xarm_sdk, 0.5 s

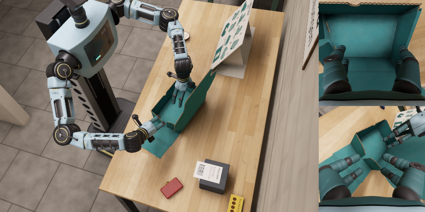R 493 -172 937, -2 81 -58, 62 47 63, 42, tips 19 -30 119, 19 28 120, -19 28 119, -19 -28 120. L 532 44 908, 0 0 -100, 12 99 0, 112, tips 19 66 131, 19 -66 131, -19 -66 131, -19 66 131. Base. Camera 931 -696 2119, -33 43 -84, 87 47 -10
right.set_servo_cartesian([492.8, -171.5, 937.4, 132.8, -31.3, 155.9])
right.set_gripper_position(323)
right.move_thumb(18.6, -30.4, 118.7)
right.move_index(18.6, 28.2, 119.6)
right.move_middle(-18.6, 28.1, 119.3)
right.move_ring(-18.6, -28.2, 119.9)
left.set_servo_cartesian([532.3, 44.0, 907.5, 179.8, -0.1, 172.8])
left.set_gripper_position(850)
left.move_thumb(18.6, 66.2, 131.1)
left.move_index(18.6, -65.6, 131.1)
left.move_middle(-18.6, -65.6, 131.0)
left.move_ring(-18.6, 65.6, 131.1)
base.move(0.0, 0.0, 0.0)

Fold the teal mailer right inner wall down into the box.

right.set_servo_cartesian([490.8, -201.8, 933.6, 137.0, -10.1, 166.8])
right.set_gripper_position(286)
right.move_thumb(18.6, -26.6, 114.0)
right.move_index(18.6, 24.0, 113.5)
right.move_middle(-18.6, 22.9, 113.2)
right.move_ring(-18.6, -23.9, 113.3)
left.set_servo_cartesian([532.4, 43.9, 907.3, 179.8, -0.1, 172.8])
left.move_thumb(18.6, 65.7, 130.7)
left.move_index(18.6, -66.5, 130.6)
left.move_middle(-18.6, -66.5, 130.4)
left.move_ring(-18.6, 65.6, 130.6)
base.move(0.0, 0.1, 0.0)
